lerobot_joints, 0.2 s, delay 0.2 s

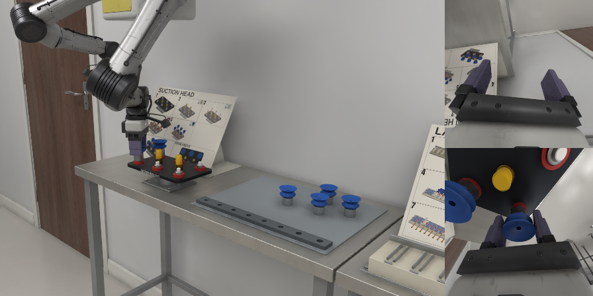R joints -36 -4 -58 97 -32 -81 92, -10 94 103, 0 0 -100, -57 -82 0, 50. L joints -66 18 39 130 44 -76 -16, 24 475 231, 0 0 -100, 0 100 0, 94. Torso joints 675. Base. Camera -478 -1253 489, 49 83 -26, 86 -50 1
{"right_j1.pos": -35.5, "right_j2.pos": -3.7, "right_j3.pos": -58.3, "right_j4.pos": 96.7, "right_j5.pos": -31.8, "right_j6.pos": -80.6, "right_j7.pos": 92.4, "right_grip.pos": 53, "left_j1.pos": -65.9, "left_j2.pos": 18.2, "left_j3.pos": 39.0, "left_j4.pos": 129.7, "left_j5.pos": 43.9, "left_j6.pos": -76.3, "left_j7.pos": -15.6, "left_grip.pos": 100, "t1.pos": 674.8, "forward.pos": 0.0, "left.pos": 0.0, "turn_left.pos": 0.0}

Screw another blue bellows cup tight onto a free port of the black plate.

{"right_j1.pos": -39.7, "right_j2.pos": -6.5, "right_j3.pos": -53.5, "right_j4.pos": 96.8, "right_j5.pos": -35.5, "right_j6.pos": -77.5, "right_j7.pos": 140.6, "right_grip.pos": 43, "left_j1.pos": -65.8, "left_j2.pos": 18.2, "left_j3.pos": 38.9, "left_j4.pos": 129.6, "left_j5.pos": 43.8, "left_j6.pos": -76.4, "left_j7.pos": -15.5, "left_grip.pos": 100, "t1.pos": 675.4, "forward.pos": 0.0, "left.pos": 0.0, "turn_left.pos": 0.0}
